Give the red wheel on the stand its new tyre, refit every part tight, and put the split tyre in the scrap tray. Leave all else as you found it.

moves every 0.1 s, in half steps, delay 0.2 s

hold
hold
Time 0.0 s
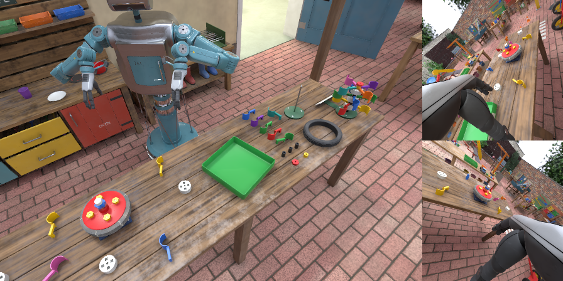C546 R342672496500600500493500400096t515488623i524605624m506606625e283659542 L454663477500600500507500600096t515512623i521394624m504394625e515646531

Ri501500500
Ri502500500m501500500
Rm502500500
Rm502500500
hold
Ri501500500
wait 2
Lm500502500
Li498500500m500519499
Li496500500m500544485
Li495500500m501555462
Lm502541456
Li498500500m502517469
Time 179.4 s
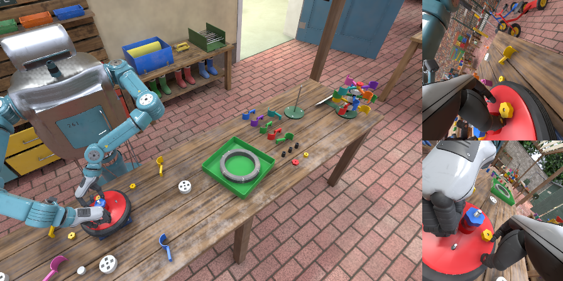C546 R392708347500600500592500540017t515524625i515569625m507544574e303657358 L378708370525594476571499571016t513475624i515431625m507457574e435641441

R495500552i500501500 L475502547t502501500e509506511
R500502560 L474504559t502502500
R491500550t509507499i500501500 L475502541i502510499
R453500511t511514499 L457502483i502514499
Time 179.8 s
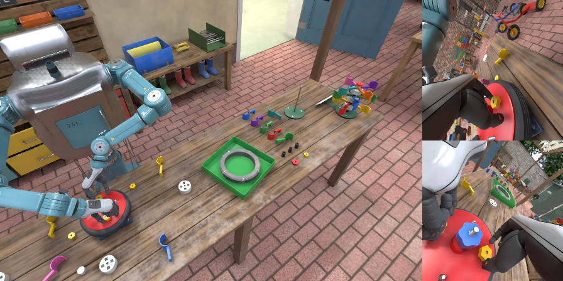C546 R392708355499600499592501540028t508513625i515569625m507544574e303656357 L375708379524594475571500570021t515475624i514420626m507457574e440642446

R440502464t505513498 L455502441i501510499
R471502448t501504500 L491502443i500501500
R505498448t498499500 L525500453i500498500
R500500438 L525500443e483488485
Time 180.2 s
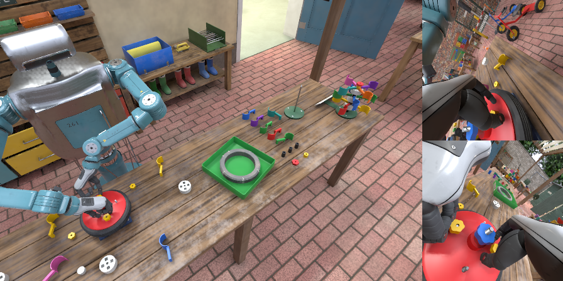C546 R385708353500600500591500540016t518527624i516572626m507544574e295657356 L369708373524594477571499571018t518478625i516434625m507457574e433643440

R507502448t498497500i499493499 L529502458t492494499i500498500e498488496
R549502493i500488499 L545500515t493488499e538490532
R564498538i501492499 L545498559t497490499
R529498554i500499500 L508500559t500498500
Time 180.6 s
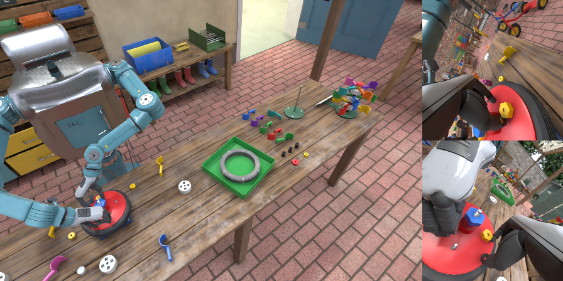C546 R389709346500600500592500540017t515525624i515570625m507544574e302656357 L376708368525594476571499571018t514477624i516431625m507457574e435641441

R495502552 L475504549t502501500
R500502560t505504500i500502500e486500497 L472504558
R491500550t509507500e480498495 L474502540i502510499
R451500511t511514500e445500489 L457502483i502514499
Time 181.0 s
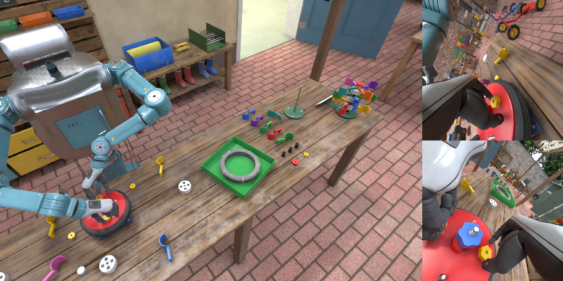C546 R392708355499600499592501540028t508513624i515569625m507544574e303656357 L375708379524594475571500570021t514475624i514420626m507457574e440643446

R440502464t505513499e442500490 L455500441
R471502448t502504500e486498497 L491500443t500501500i500501500
R505498448t498499500 L525498453i499498500
R500500438 L527500444t497497500
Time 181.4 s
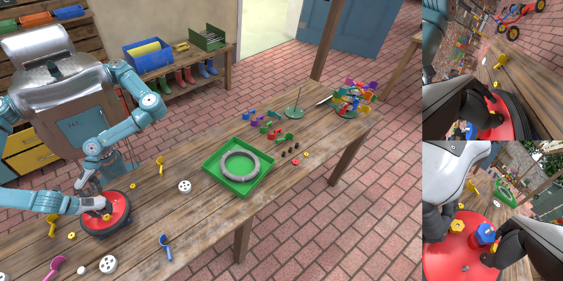C546 R385708353500600500591500540016t518527624i516572626m507544574e295656356 L369708373524594477571499571018t518478625i516433625m507457574e433643440

R509504448i499493499 L529504458t493494499
R549504493i500488499 L543502515t494488499e538490532
R564498538t499499500 L545498559t498491499
R527498554i500498500 L508498559t500498500
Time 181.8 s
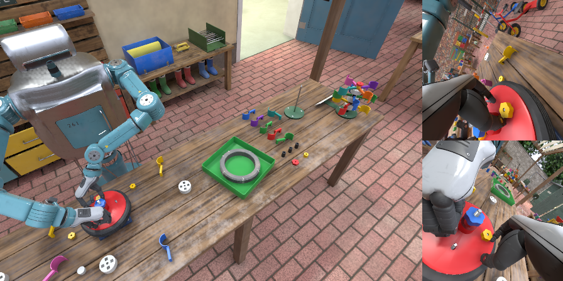C546 R392708347500600500592500540016t516525624i515569625m507544574e303656357 L378708370525594476571499571016t514475624i515431625m507457574e435642441

R495500552i500501500 L475502549t502501500
R500500560t505504500 L473504556t502502500
R491500550t509507500 L475502541i502510499
R453500511t511514499e444498491 L457502483i502514499
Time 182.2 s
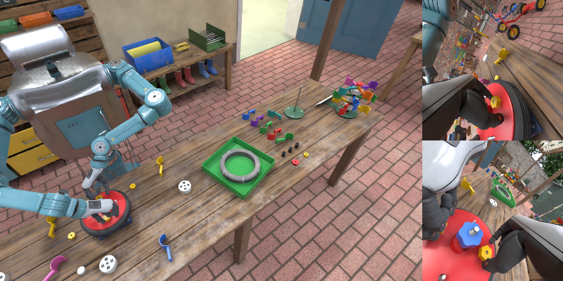C546 R392708355499600499592501540028t508513625i515569625m507544574e303656357 L375708379524594475571500570021t515475624i513420626m507457574e440643446

R440502464t506514499e443494489 L457502441i501509499
R471502448t502504500 L491500443i500501500
R503500448t498499500 L525500453i500498500
R500500438t497497500 L525500443
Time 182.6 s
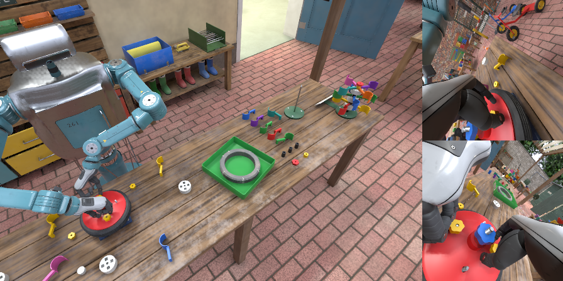C546 R386708353500600500591500541016t518528624i516573626m507544574e295656356 L370708373524594477571499571019t521479625i515433625m507457574e433644440

R509502448i499493499 L527502458t492494499i500498500e498488498
R549502491t499498500i500488499 L543502515t494488499e538488532
R562498538i500492499 L545500559
R529498556i500499500 L508500559t500498500
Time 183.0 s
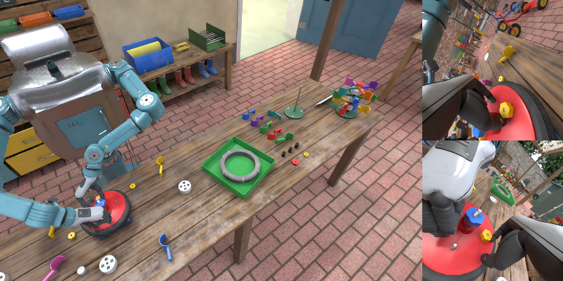C546 R389709345500600500592500540017t516525624i515569625m507544574e303656357 L376709368525594476571499571018t514476624i515431625m507457574e435642441

R495500552 L475500547t502501500
R500502560t505504500i500502500 L475502557i501505500
R491500552t510506500 L471500544i502510499
R453498519t514513500e446496491 L452502493t500501500i503517499
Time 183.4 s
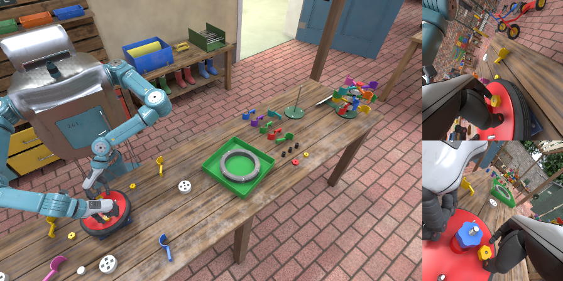C546 R393709354499600499592501540027t505514624i515568625m507544574e303656357 L376708378525594475570500571023t515475624i513417626m507457574e440643446

R443500481t516519499 L457500449i502515498
R471502450t503506499 L489500445i500503499
R507502450t498500500 L527500458i500498500
R519500447t496497501 L541500458i499496501
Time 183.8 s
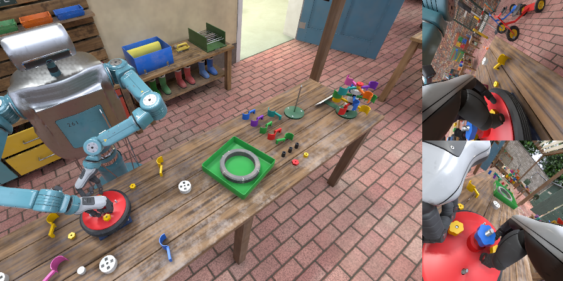C546 R385709354500600500591500540015t519527624i516570625m507544574e296656356 L369709373525594477571499571016t517477624i516435625m507457574e434644441

R527502452 L546502469t493497500e512486507
R543504485i499494499 L548502501t490493499
R541498525 L530502538t496496500
R513498545i500499500 L497498544t500499500
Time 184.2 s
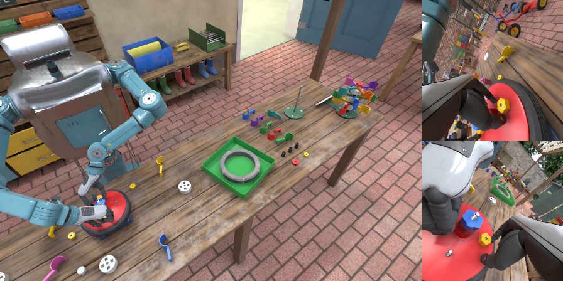C546 R391709346500600500592500540018t515524625i515569625m507544574e304656358 L378709369525594476571499571017t515476624i515431626m507457574e436642443

R489500545500492500500 L470500538500492500500
R481502551500476498500i500500501e486500497 L457502541502478500500
R479500547500466500500t509504500 L458502536502468502500t501501500i502506499
R474500524502462502500t513507500 L467500508500462500500i503511498
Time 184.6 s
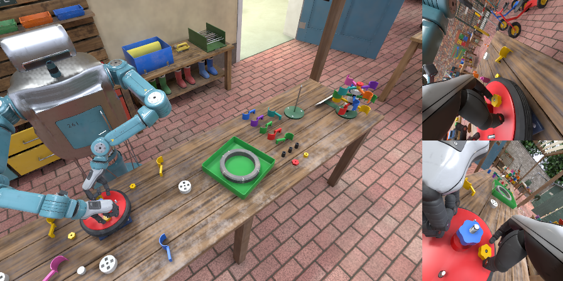C546 R392709354500600499589501547023t505519624i515569625m507544574e303656357 L375709377526594478565500576021t515475624i513422626m507457574e438645444

R483502491502462500500t507507500i500494500 L487500477500462500500t500495500i501504499
R498502464502462500500i500493500 L510500465500462500500t500495500
R508500466500470500500t499499500i501492499 L520498471500470500500
R509500485500484500500i501492500 L513500487t500496500
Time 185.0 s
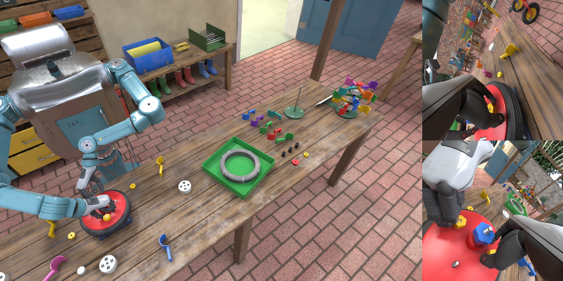C546 R388709354500600500572500569016t516524625i515565626m507544574e307656359 L372709375531594486542500591014t515472624i516430625m507457574e431649439

Rt500504499i501495499 L502500496500496500500t500501500i500499500
Rt501513497i502487495m500500498 Lt500494498i500506499m500500499
R498502496t502523493i504477490m500500497 Lt502484495i502516496m500500497
Rt502528490i505470486m500500497 Lt503474490i503524492
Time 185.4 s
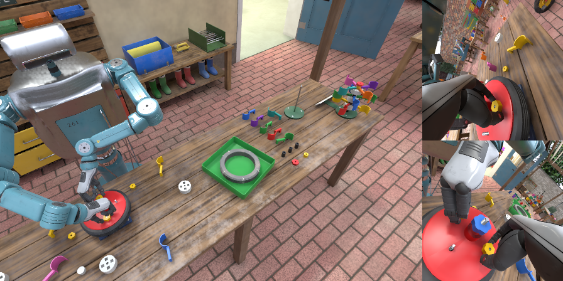C546 R390709352500600500567500574013t516525624i516563626m507544573e312655360 L374709374532594488536500593013t515471624i515430625m507457574e430650439

Rt502527491i504471487m500500497 Lt503473490i503523492m500500497
R500500496500508500500m500500497 L498500500498506500500t503473490i503524492m500500497
R500500496498522500500i504472487m500500497 L498500500498520500500m500500497e514488507
R500500496498534500500m500500497 L498500500500534500500m500500497
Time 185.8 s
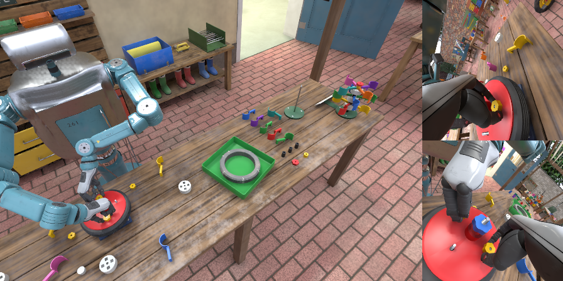C546 R390709353500600500568500573011t516527624i516561625m507544569e311656360 L374709374532594487537500593009t515469624i515434624m507457570e430650439

R500500494500538500500 L500500500502538500500m500500497
R500500494500540500500t505527491i504473488m500500497 L502500500502538500500
R498500496500540500500e463492490 L500502502500540500500i504523491m500500497
R498500496500542500500t507527491m500500497 L500502502500540500500
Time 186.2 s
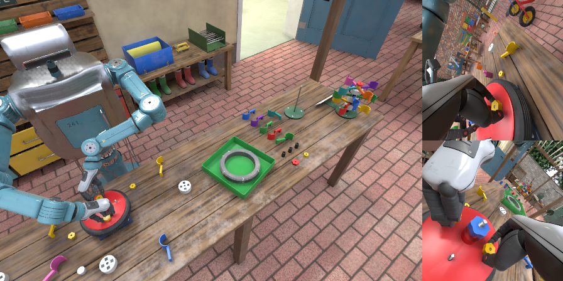C546 R390709353499600500584501554011t513527624i517561625m507544566e304657358 L374709374528594480559499581008t518468624i515434625m507457566e434646442

R498500494500542500500 L500502502502540502500t498475490m500499498
R498500494498542500500 L498502502502540502500
R498500494498542500500t512527491m500501499 L500502502500540500500e506466500
R498500492498542500500t514527491 L498502502500540500500t495476490i505525490m500499499
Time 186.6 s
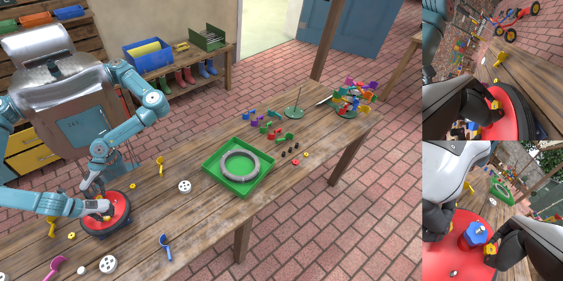C546 R390709353499600500597501526010t507527623i516560625m507544563e298655356 L374709374520594473581500559008t521467624i515433625m507456564e437642444

R498500492500542500500t516528491 L502502500500540500500
R496500492500536498500 L502502496500534502500t494477491
R496500492500522498500t518528491i504475489 L502502494500520500500
Li501521492
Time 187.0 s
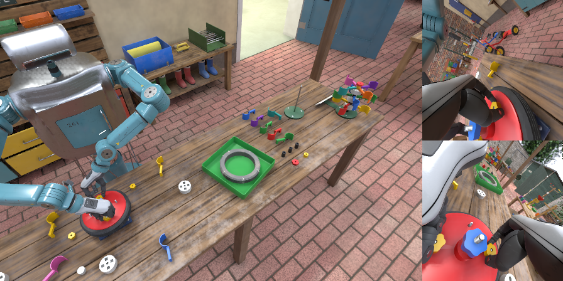C546 R390709353499600500600501503011t507527623i517560625m507545563e295654356 L374709375513594469592500538006t520466623i518436624m507455563e438636443

hold
Rt517528490
R500502498500500500500 L500500498500500500500
L500500496
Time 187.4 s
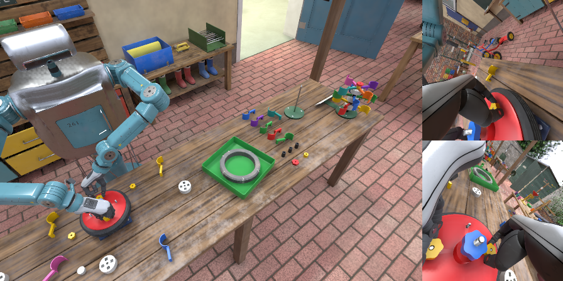C546 R390709353500600500600500501011t509527624i515561625m507545563e295654356 L374709375512594469594500535006t519467623i515436624m507455563e438635443

hold
Rt517529489i505476489 Lt496477490i504521492
Rt512521494i503482493 Lt497483494i503515495
R496500496500504500500t504506499i501495499 L503500490t499495499i501504499
R496500496500506500500t500499500i500501500 L505500488498500500500t500501500i499499500
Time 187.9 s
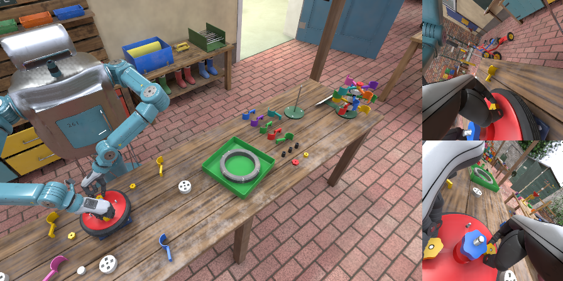C546 R390709353500600500600500502012t510526624i515560625m507545563e295654356 L373709375512594469593499535006t518467623i516437624m507455563e438635443

R496500494t500498500i500501500 L505500488t499501500i499499500
Rt500498500i499501499 Lt498501500i499499500
R498500496t500497500i499501499 Lt498501500i500498500
Rt501495500i499506499m500500502 Lt496507500i499494500m500501502
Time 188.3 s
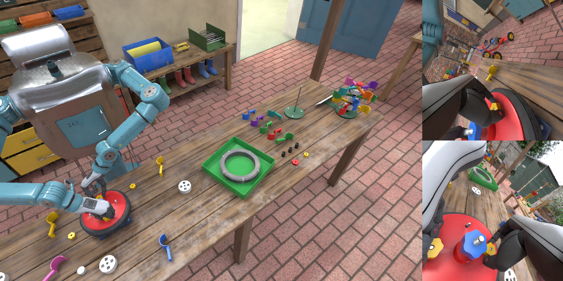C546 R390709352500600500600500500015t510525624i516565626m507545563e294654355 L374709375512594468594500535010t520470624i516434624m507455563e438635443

Rt503496501i500508500m500499505 Lt494510500i499492501m500501506
Rt504498500i500508500m500499506 Lt494509500i500493501
Ri500503500m499500506 Lt498504500i500497501m499500506
Rt502501500m499500506 Li500501500m499500506
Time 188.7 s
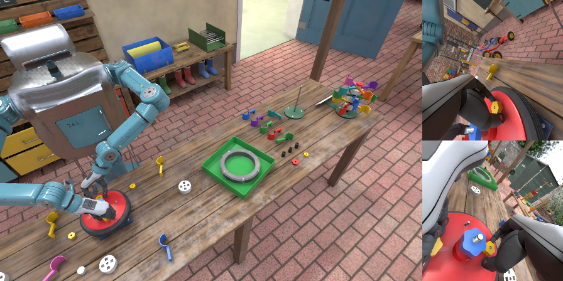C546 R389709352500600500600500499023t512520624i515572625m507544567e294654355 L374709374512594468594500535022t515478624i515426625m507456568e438636443

Rm500499505 Lt501499500i500502500
Rt501501500m500500502 Lm500500502
Rm500500502 Lm500500501
R500496500t501500500 L500494500m500500501
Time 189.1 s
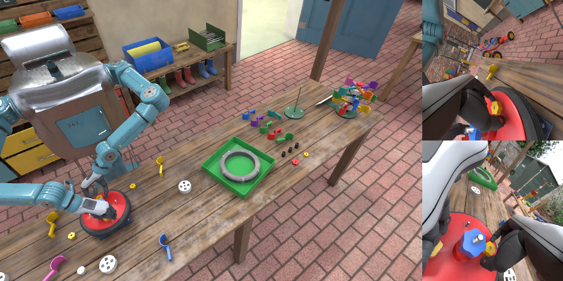C546 R389709352500600500600500499022t514521624i515573625m506544573e294654355 L374709374512594468594500535022t515479624i515427625m506456573e438636443

R500480500 L500478502500498500500
R492462498500502500500t500497500i500502500 L502464504502496502500t500503500i500498500
R468456492506508498500t500497500 L505464512504488506500
R443464487512516499500 L507472522505478510500i500498500
R419490481516522497500 L510484529509470513500
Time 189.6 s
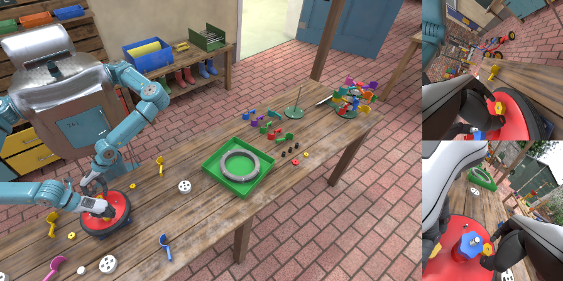C546 R388703352500600500600500498024t515520624i515574625m506544574e291652355 L374704374512594469593501538024t515480624i515426625m506456574e439632445

R407516478520524495500 L512494533511468517500
R401528476520526495500 L514500533509466517500
R401528476520526497500e405498520 L514504531509466517500
R401528476520526497500e408492524 L516506529511466517500
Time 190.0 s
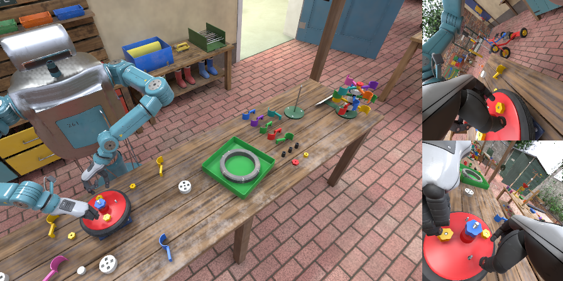C546 R371703348504599513598499482026t515519624i515575625m506544574e271652356 L376701381508597478582507557026t515482624i515425625m506456574e445633451

R405530476520524495500e418494529 L520510527511468517500
R425540481516520497500 L525510524511468517500
R449548487510514499500 L525514524511466517500
R474554494506506500500 L527516522511466517500
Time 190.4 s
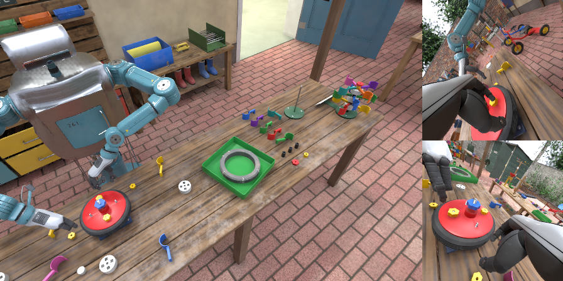C546 R351709344511596525593499464026t515519624i515575625m506544574e255651362 L380702387500599486565511575026t515482624i515425625m506456574e450639459

R492552500 L529518520509466515500
R500542500500500500500 L529518520509466515500
R500528500 L529518520511468517500
R498514500 L529516520511468517500
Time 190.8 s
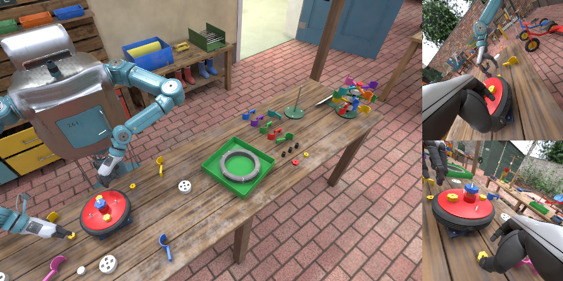C546 R346719343512595529592500460026t515519624i515575625m506544574e254655363 L385706392491599492543511590026t515482624i515425625m506456574e453646467

R500504500 L529516522509466517500
L529518522509466515500e510518537
L529520522511468515500
L529520520511468517500
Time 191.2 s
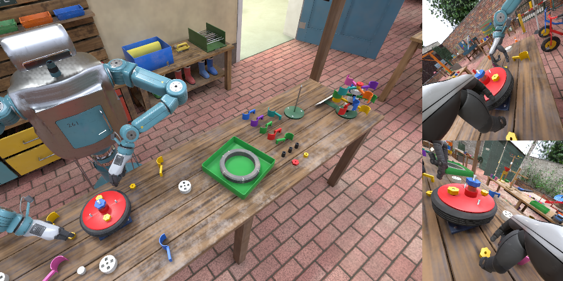C546 R346722343512595528592500460026t515519624i515575625m506544574e254656363 L391709397480598496518508598026t515482624i515425625m506456574e456650475

L525524520509470515500
L517536515505478510500
L509546509504488506500
L506544502502494502500
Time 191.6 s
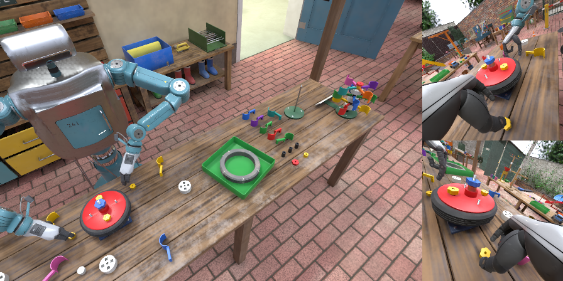C546 R346722343512595528592500460026t515519624i515575625m506544574e254656363 L396714401471596498496501600026t515482624i515425625m506456574e456655482

L502532500
hold
L500504500
hold
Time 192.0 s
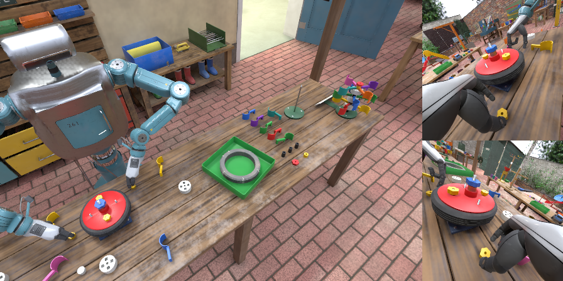C546 R346722343512595528592500460026t515519624i515575625m506544574e254656363 L397722402469595498492500600026t515482624i515425625m506456574e455659483

hold
hold
R500502500500506500500 L498512500500498500500
R500504500500514500500 L496524500500496500500t500497500i500502500
R500508500500522500500 L496532502
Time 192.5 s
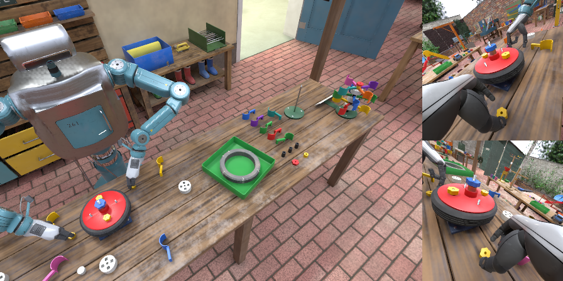C546 R346722343512595528591500459026t515519624i515575625m506544574e254656363 L397723402469595497491500600026t515482624i515425625m506456574e455659483

R500512500500528500500 L498530502t501492499i501507499m500500498
R500512502500530500500 L500526500t500500501i500501500m500500501
R502512502500528500500t500503500i500498500 L500518500t500496500i500505500m500500499
R502518500500520500500 L500512500t499501501i499500501m500500501e498500496
